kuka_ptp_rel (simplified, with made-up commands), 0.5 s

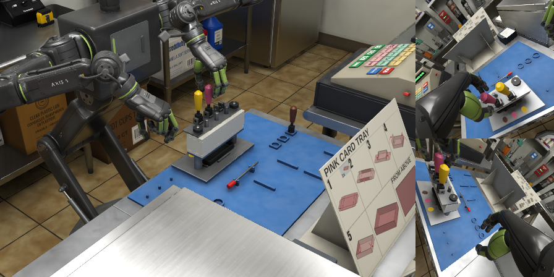R joints 106 74 -89 120 94 -66 14, 430 -251 220, 0 1 -100, 83 56 0, 37, tips 15 21 124, 24 73 125, 6 73 126, -10 40 66, -22 39 59. L joints 113 21 -89 121 75 -92 99, 401 5 235, 2 -1 -100, -100 1 -2, 37, tips 14 -21 124, 23 -73 125, 6 -73 125, -10 -40 64, -21 -39 58. Torso joints 381. Base. Camera 1179 -1021 908, -51 67 -55, 79 61 0

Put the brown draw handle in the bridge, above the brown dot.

R: PTP_REL {A1 0.12, A2 -0.12, A3 0.07, A4 -0.09, A5 0.10, A6 -0.17, A7 0.04}
R: GRIP(37.2)
L: PTP_REL {A1 4.14, A2 1.81, A3 2.74, A4 -3.11, A5 5.28, A6 -0.77, A7 -5.04}
L: GRIP(38.6)
L: SET_thumb({thumb_x 0.9, thumb_y 1.1, thumb_z 0.0})
L: SET_little({little_x -0.1, little_y 0.3, little_z 1.2})
SET_torso({t1 -1.1})
